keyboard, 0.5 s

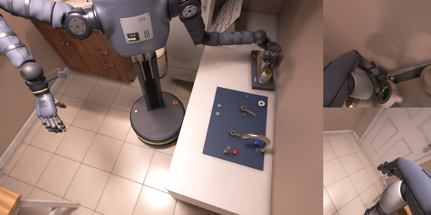R -495 688 351, 0 100 0, 21 0 -98, 96, tips 15 -12 123, 21 106 124, 4 106 125, -13 107 122, -28 104 102. L 605 902 813, 15 99 3, -99 16 -5, 0, tips 15 -39 124, 23 -52 125, 7 -54 125, -10 -43 56, -22 -42 51. Base. Camera 1011, -7 87 48, 100 8 0

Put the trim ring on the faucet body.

L> f5
